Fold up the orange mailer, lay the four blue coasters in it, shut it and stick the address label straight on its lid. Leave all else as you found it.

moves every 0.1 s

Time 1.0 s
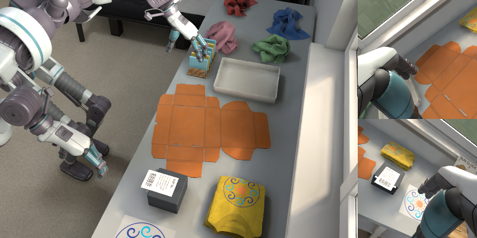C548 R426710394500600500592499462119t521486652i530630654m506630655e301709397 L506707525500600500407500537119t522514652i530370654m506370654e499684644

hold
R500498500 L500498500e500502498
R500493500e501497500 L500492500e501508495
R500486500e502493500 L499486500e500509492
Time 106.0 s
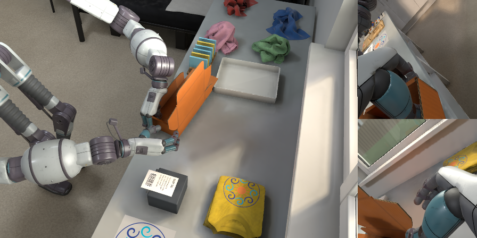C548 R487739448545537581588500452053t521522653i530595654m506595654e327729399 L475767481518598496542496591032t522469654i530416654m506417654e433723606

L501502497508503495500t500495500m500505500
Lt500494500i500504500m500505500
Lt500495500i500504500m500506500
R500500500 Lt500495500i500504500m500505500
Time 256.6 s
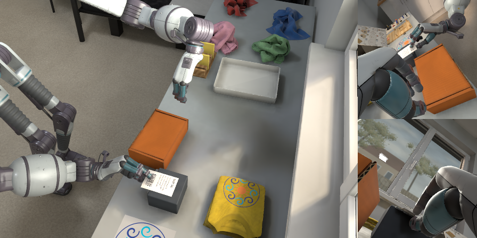C548 R471754408590531470529405490000t521546654i524571655m509554593e323709382 L503725485500600500532500595020t521462653i530422655m506422654e450704591

Rt500505500i501494500
Rt500502499i500498499
Rt501505498i501494498m500500498
Rt501510496i502490495m500499496
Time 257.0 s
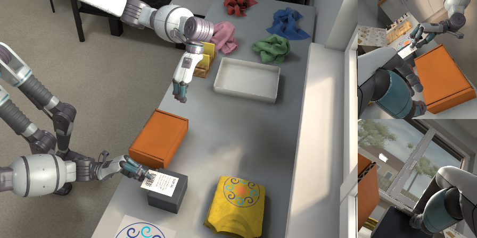C548 R470754408590531470529405490000t521547654i525566655m509554592e323709382 L503725485500600500532500595020t521462653i530422655m506422654e450704591

Rt501514495i502491495
Rm500500496
Rt501512497i502486496m500500496
Rt501509498i502485496m500500496
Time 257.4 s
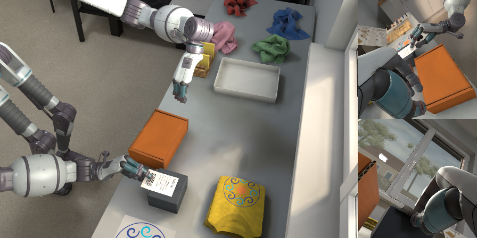C548 R471754408590531470529405490000t522552652i525569655m509554587e323709382 L503725485500600500532500595020t521462653i530422655m506422654e450704591

Rm500500496
Rt501510497m500500496
Rm500500496
Rm500500496
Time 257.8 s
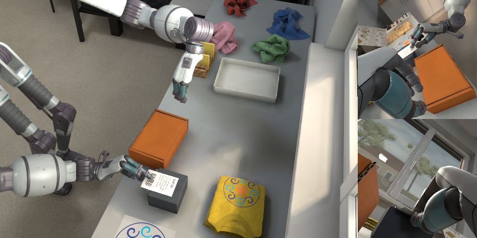C548 R471754408590531470529405490000t521551653i525568656m509554582e323709382 L503725485500600500532500595020t521462653i530422655m506422654e450704591

hold
Rm500501498
hold
hold
R500500500
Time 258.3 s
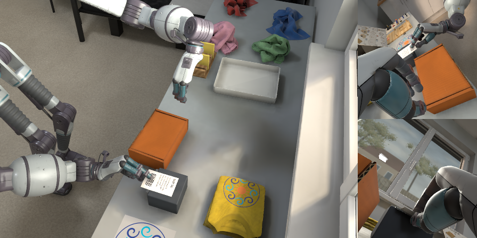C548 R470754408590531470529405490000t521551653i525568656m509555579e323709382 L503725485500600500532500595020t521462653i530422655m506422654e450704591

R499498500
R498495501
R497492501
R495489502
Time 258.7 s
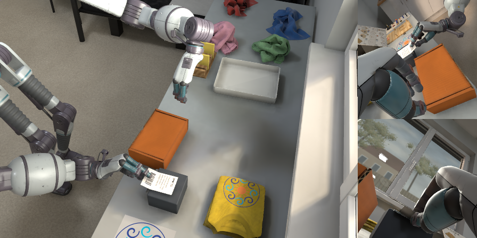C548 R470751408590531470529405490000t521551653i525566655m509555579e322708381 L504725485500600500532500595020t521462653i530422655m506422654e450704591

R495482501
R495476501
R496472501
R496472502e494485491
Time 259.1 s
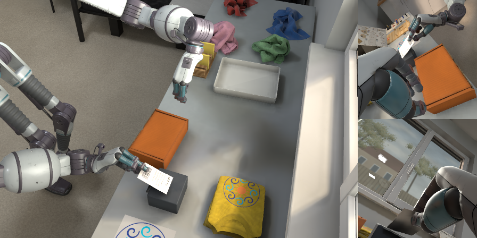C548 R468741409590531470529405490000t521551653i525566655m509555579e319704379 L503725485500600500532500595020t521462653i530422655m506422654e450704591

R496472502e495484491
R496473501
R497483500
hold
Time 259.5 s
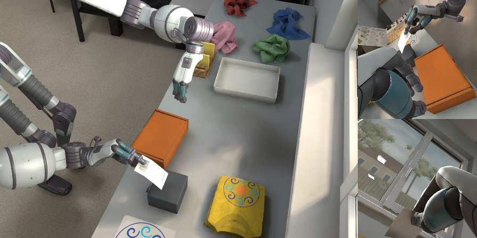C548 R466732409590531470529405490000t521551653i525566655m509555579e317698376 L503725485500600500532500595020t521462653i530422655m506422654e450704591

hold
hold
hold
R499500519500501500500
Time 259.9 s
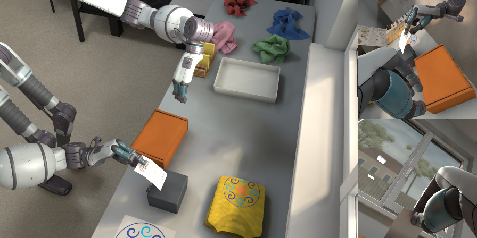C548 R466732410590531470529405490000t521551653i525566655m509555579e317698376 L503725485500600500532500595020t521462653i530422655m506422654e450704591

R498500539500502499500
R497500549500503499500e514523514
R498499548e516522514
R498499547500502499500e515523516
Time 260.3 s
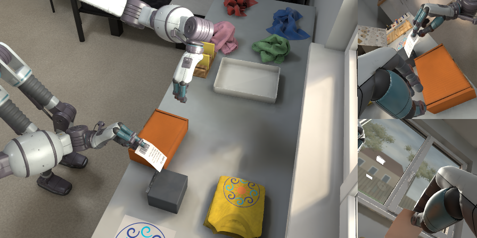C548 R465732429589530467528405489000t521551653i525566655m509555579e322707381 L503725485500600500532500595020t521462653i530422655m506422654e450703591

R498500546499502499500e515526519
R498499546499502499500e516525520
R498501547e516526522
R498500547500502499500e517526524
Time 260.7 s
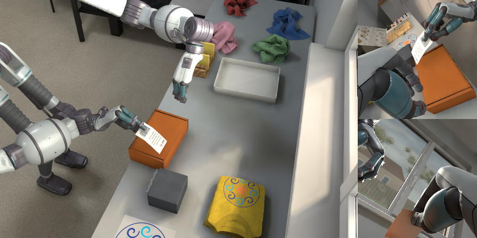C548 R464732449589529464527404489000t521551653i525566655m509555579e328718389 L503725485500600500532500595020t521462653i530422655m506422654e450704591

R498500546500502499500e517526526
R501502543500502499500e518525527
R504505537e517522526
R511509521e515514519
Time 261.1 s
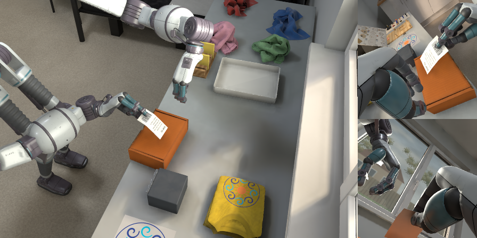C548 R465733465588528462525404488000t521551653i525566655m509555579e336728400 L503725485500600500532500595020t521462653i530422655m506422654e450704591

R515511505e511506510
R511508497500500500500
R504503498
hold
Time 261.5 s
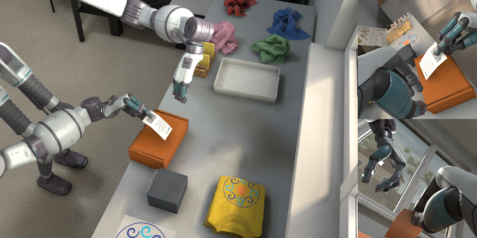C548 R469736465588528461525404488000t521551653i525566655m509555579e339730403 L503725485500600500532500595020t521462653i530422655m506422654e450704591

L500500501
R500500499
R500503499504501498500 L499503499
R500506498509503496500 L497505497
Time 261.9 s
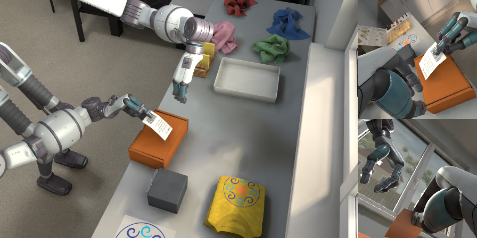C548 R469736465588528462523404484000t521551653i525566655m509555579e338730403 L503726485500600500532500595020t521462653i530422655m506422654e450704591

R499509499511503495500t502510496m500501500 L495506497500499500500
R500509499510503496500 L495505497
R500511499507502497500 L496506498
R500512500504501498500e501504506 L496506497
